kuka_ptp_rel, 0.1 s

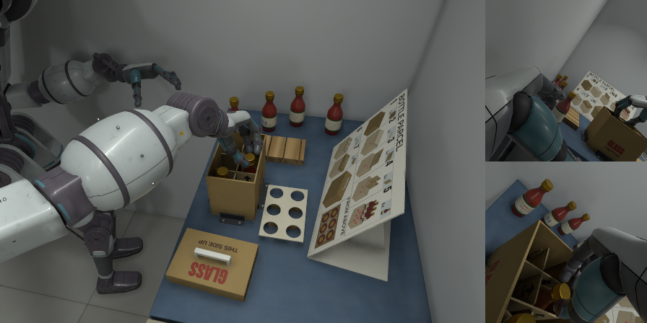R joints 62 74 -59 117 66 -43 -17, 643 -335 165, 34 -17 -93, 57 82 5, 27, tips 21 32 153, 30 81 154, 5 78 154. L joints -19 5 0 138 66 -38 11, 407 45 144, 29 -91 -28, -94 -23 -24, 119, tips 21 13 152, 30 -130 154, 6 -130 154. Torso joints 539. Camera 528 -943 776, 11 69 -72, 98 -20 -3

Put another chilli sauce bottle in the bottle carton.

R: PTP_REL {A1 0.23, A2 -2.03, A3 0.60, A4 1.56, A5 -5.40, A6 -3.65, A7 7.62}
R: GRIP(27.4)
L: PTP_REL {A1 0.10, A2 0.00, A3 0.04, A4 -0.07, A5 -0.01, A6 -0.05, A7 0.08}
